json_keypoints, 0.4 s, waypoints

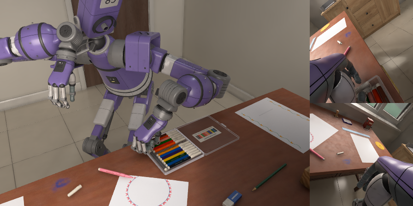R 453 26 155, 0 0 -100, 100 0 0, 25, tips 15 27 125, 21 67 126, 4 67 125, -12 68 122. L 463 302 7, -5 5 -100, -73 68 7, 9, tips 17 -30 106, 18 -64 108, 6 -43 74, -10 -40 66. Camera 1101 514 617, -81 -23 -53, -26 96 -2
{"right": {"points": [452.7, 25.9, 275.4, 430.3, 26.1, 155.4, 475.6, 26.1, 155.5], "thumb": [15.1, 26.8, 124.5], "index": [21.0, 66.8, 125.7], "middle": [4.1, 67.4, 125.1], "ring": [-12.4, 67.8, 121.7]}, "left": {"points": [469.2, 296.4, 126.4, 452.1, 312.2, 7.7, 473.5, 292.6, 5.6], "thumb": [17.1, -29.6, 106.1], "index": [17.6, -64.0, 107.6], "middle": [6.3, -43.4, 74.4], "ring": [-10.3, -40.2, 66.4]}}

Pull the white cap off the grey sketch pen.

{"right": {"points": [452.6, 25.9, 275.4, 430.0, 26.1, 155.4, 475.8, 26.1, 155.5], "thumb": [15.1, 27.0, 124.3], "index": [20.9, 66.2, 125.5], "middle": [4.1, 68.0, 125.3], "ring": [-12.5, 68.3, 121.7]}, "left": {"points": [469.2, 296.5, 126.5, 455.2, 309.4, 7.6, 470.4, 295.5, 6.1], "thumb": [17.1, -34.0, 106.0], "index": [18.0, -55.4, 107.7], "middle": [6.2, -43.5, 75.1], "ring": [-10.3, -40.2, 66.6]}}
